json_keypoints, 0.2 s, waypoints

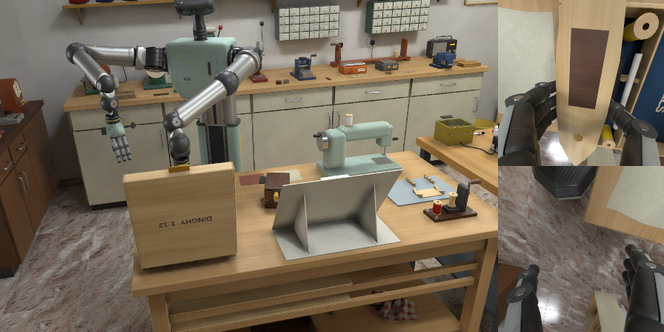R 423 -304 950, 1 1 -100, 71 71 1, 126, tips 0 -75 145, 23 74 147, 0 74 147, -23 74 147. L 649 94 881, -9 -4 -99, 90 43 -10, 60, tips 0 41 145, 23 -36 147, 0 -36 146, -23 -36 147. Base. Camera 2018 709 1675, -88 -23 -41, -23 97 -4
{"right": {"points": [422.3, -305.8, 1069.7, 371.6, -355.9, 948.7, 474.7, -252.4, 950.8], "thumb": [0.0, -75.3, 145.1], "index": [23.0, 73.7, 146.7], "middle": [0.0, 73.7, 146.7], "ring": [-23.0, 73.7, 146.7]}, "left": {"points": [660.1, 99.5, 1000.2, 684.9, 111.6, 876.7, 613.2, 77.4, 884.8], "thumb": [0.0, 41.1, 144.8], "index": [23.0, -35.8, 146.5], "middle": [0.0, -36.4, 146.4], "ring": [-23.0, -36.0, 146.6]}, "base": [0.0, 0.0, 0.000]}

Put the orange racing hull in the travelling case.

{"right": {"points": [422.2, -304.4, 1070.2, 371.5, -354.7, 949.3, 474.5, -251.1, 951.2], "index": [23.0, 73.6, 146.8], "middle": [0.0, 73.6, 146.8], "ring": [-23.0, 73.6, 146.8]}, "left": {"points": [660.6, 99.9, 994.7, 679.4, 108.5, 872.1, 621.1, 80.7, 878.4], "thumb": [0.0, 24.8, 142.0], "index": [23.0, -27.0, 144.7], "middle": [0.0, -27.6, 145.4], "ring": [-23.0, -27.1, 144.9]}, "base": [-0.1, 0.1, 0.000]}
